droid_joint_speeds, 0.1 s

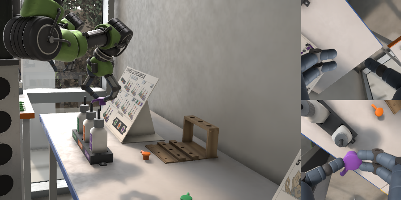R joints -16 -34 133 36 -103 85, 220 -126 214, 6 -6 -100, 45 -89 8, 21, tips 0 -19 128, 12 18 130, -12 20 130. L joints 18 -7 118 -42 -107 -102, 366 385 242, 0 0 -100, -34 94 0, 45, tips 0 32 130, 12 -31 131, -12 -31 131. Torso joints 816. Base. Camera -479 -1051 464, 69 69 -20, 71 -70 5

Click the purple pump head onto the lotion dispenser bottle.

[-0.25, 0.07, -0.04, 0.00, 0.26, 0.49, 0.95, 0.000, 0.000, 0.000, 0.000, 0.000, 0.000, 0.000, 0.000, 0.000, 0.00, 0.00, 0.00, 0.00, 0.00, 0.00, 0.64, 0.000, 0.000, 0.000, 0.000, 0.000, 0.000, 0.000, 0.000, 0.000, 0.000, 0.000, 0.000, 0.00]
